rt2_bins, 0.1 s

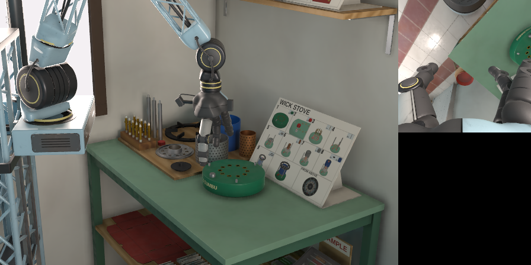R 541 -164 1093, 1 -1 -100, 35 94 -1, 118, tips 0 -74 176, 30 123 159, 0 67 178, -30 123 159. Base. Camera 386 -1726 1717, 7 94 -34, 100 -8 1

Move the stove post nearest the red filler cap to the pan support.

0 124 147 128 127 128 116 85 128 129 128 128 128 128 128 126 128 128 128 128 128 128 128
